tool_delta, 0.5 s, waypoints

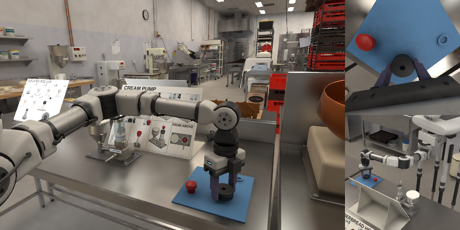R 135 378 539, 0 100 0, 85 0 53, 56. Camera 405, -1 27 96, 100 3 0

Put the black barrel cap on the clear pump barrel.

R500500467500500500495
